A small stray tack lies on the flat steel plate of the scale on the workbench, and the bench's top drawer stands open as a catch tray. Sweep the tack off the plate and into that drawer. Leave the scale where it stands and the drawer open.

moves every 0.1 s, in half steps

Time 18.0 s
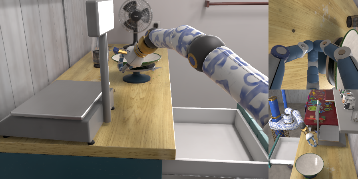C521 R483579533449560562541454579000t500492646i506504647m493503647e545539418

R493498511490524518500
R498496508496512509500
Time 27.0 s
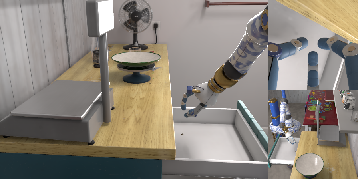C521 R548609482450577538522468592021t500481647i516509646m485509646e577515391

R513508495
R511508496
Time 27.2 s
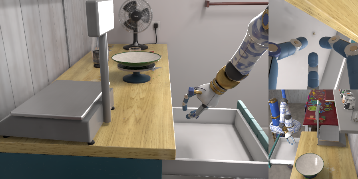C521 R549610482450577538522468592023t500481647i517510646m483510647e577515391

hold
hold
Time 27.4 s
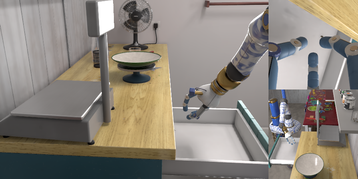C521 R550610482450577538522468592024t500481647i517510646m483510647e577515391

R500500500
hold
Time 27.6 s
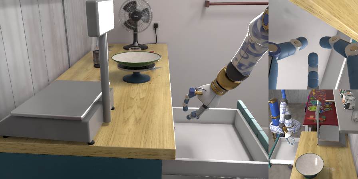C521 R550611482450578538522468592024t500481647i517510646m483510647e577515391

hold
hold
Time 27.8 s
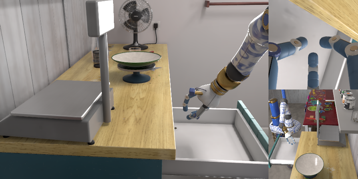C521 R550611482450578538522468592024t500481647i517510646m483510647e577515391

hold
hold
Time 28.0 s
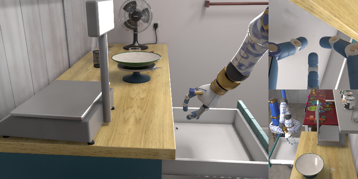C521 R550611482450578538522468592024t500481647i517510646m483510647e577515391

hold
hold
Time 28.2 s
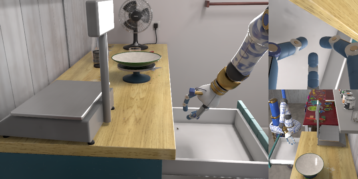C521 R550611482450578538522468592024t500481647i517510646m483510647e577515391

hold
hold
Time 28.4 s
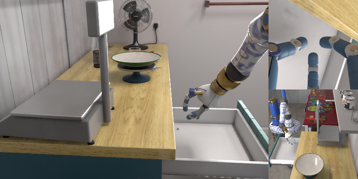C521 R550611482450578538522468592024t500481647i517510646m483510647e577515391

hold
hold
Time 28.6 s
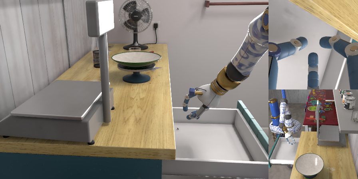C521 R550611482450578538522468592024t500481647i517510646m483510647e577515391

hold
hold
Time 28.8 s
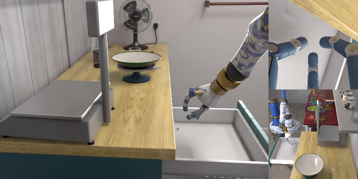C521 R550611482450578538522468592024t500481647i517510646m483510647e577515391

hold
hold
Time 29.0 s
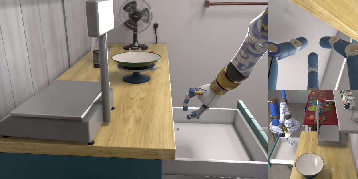C521 R550611482450578538522468592024t500481647i517510646m483510647e577515391

hold
hold
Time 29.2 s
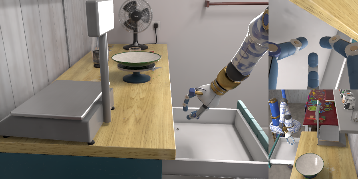C521 R550611482450578538522468592024t500481647i517510646m483510647e577515391

R502494498504486493500t500496500i502501500m497502500
R504490499509474486500t500491500i507504500m493504500
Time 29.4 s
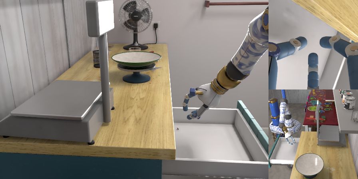C521 R550610482450578537518467593025t500480647i518510646m482510647e577515391

R504488499512468482500t500486500i512507500m488507500
R505488497512468482500t500483500i515508500m485509500
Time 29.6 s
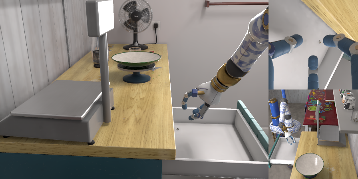C521 R551609481451580535501461592044t500470647i525515646m475514647e577515391

R505488497512466482500t500483500i516509500m484509500
R505488497512466482500t500482500i516509500m484510500
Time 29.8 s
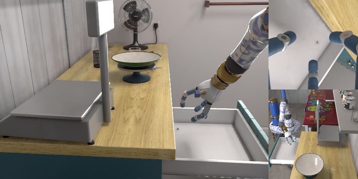C521 R551608481452582532487457589066t500459647i535520647m465520647e577515391

R505490497510466482500t500482500i516510500m484509500
R505490495510466482500t500482500i517510500m484510500
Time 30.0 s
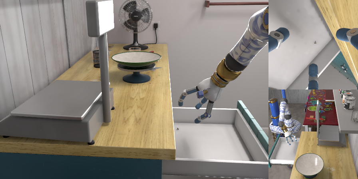C521 R552607481453583531477455586082t500450647i542524647m458524647e577515391

R505490495512466484500t500483500i517510500m483509500
R505488495512466484500t500482500i517509500m483509500
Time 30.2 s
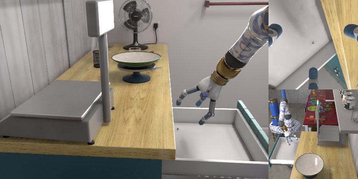C521 R552605480455585528460453579112t500436647i555532647m445532647e577515390

R506490493510466484500t500482499i516509499m484509499
R506490493509466486500t500488500i513508499m487508499
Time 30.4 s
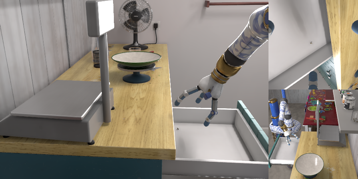C521 R553605479457586526448453571135t500424647i565537647m435537647e577515390

R506490493509466486500t500492500
R506492493511466486500t500495500i504502500
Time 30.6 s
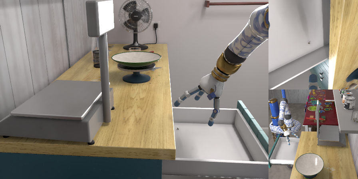C521 R554604478458587524440453565142t500420647i570541646m430540646e578515390

R506492493509464486500
R508492494509466486500
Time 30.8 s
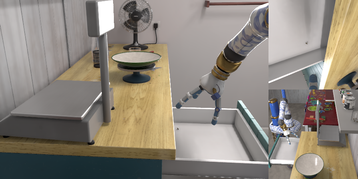C521 R555603477460589521427455552142t500417647i571541646m429541646e578514390

R508492494509466486500
R506492491509464488500t500501500
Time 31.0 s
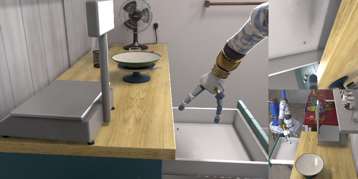C521 R555602476462590520419457540142t500417647i571541646m429541646e578514389

R506492493509464488500
R508494494509464488500
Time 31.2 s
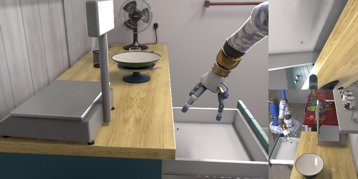C521 R556601476463591518413460528142t500418647i571541646m429541646e578514389

R508494492509464488500
R508494492507464487500
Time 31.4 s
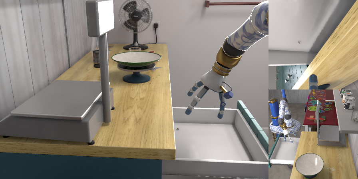C521 R557601475465592516408463514142t500418647i571541646m429541646e579514389

R508494492507464487500
R508494494507464489500
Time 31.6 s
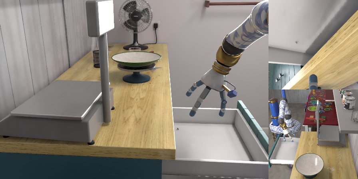C521 R558600474468594514406467501142t500418647i571541646m429541646e579514389

R508494492507464489500
R508496492507464489500
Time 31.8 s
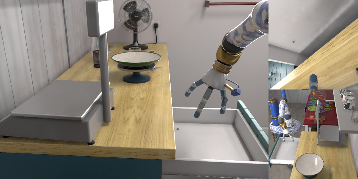C521 R559600473469594512405471487142t500418647i571541646m429541646e579514389

R508496492507464489500
R508496492507462489500
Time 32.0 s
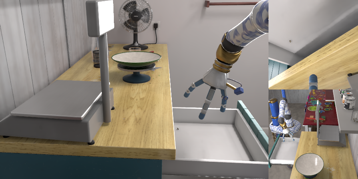C521 R560599472472595511407475474142t500418647i571541646m429541646e579514389

R508496492507462489500
R510498492507462489500
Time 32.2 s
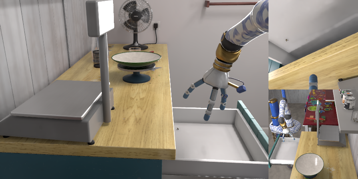C521 R561599471474596509411480460142t500418647i571541646m429541646e579514388

R512498492506464491500
R510500492506464491500
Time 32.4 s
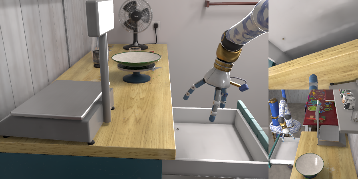C521 R562599470476597508416484448142t500418647i571541646m429541646e580513388

R508502494504464491500
R509504496504466491500
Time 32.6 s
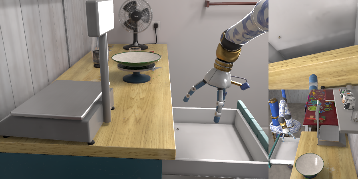C521 R563599470479597507423487437142t500418647i571541646m429541646e580513388

R506502499503478495500
R502500498500492498500
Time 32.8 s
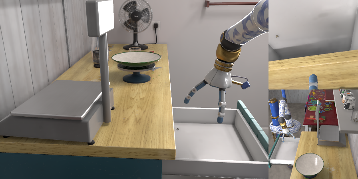C521 R564600470480598506427489432142t500418647i571541646m429541646e580514388

hold
hold
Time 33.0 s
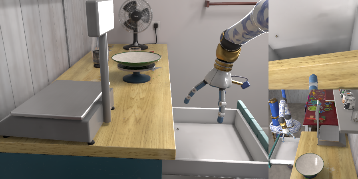C521 R564600470480598506428489432142t500418647i571541646m429541646e580514388

R500500500
hold
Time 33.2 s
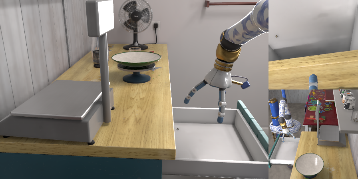C521 R564600470480598506428489432142t500418647i571541646m429541646e580514388

hold
hold
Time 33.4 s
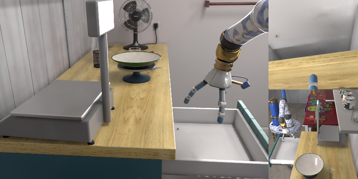C521 R564600470480598506427489432142t500418647i571541646m429541646e580514388

hold
hold
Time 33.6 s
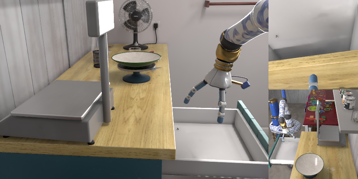C521 R564600470480598506427489432142t500418647i571541646m429541646e580514388

done
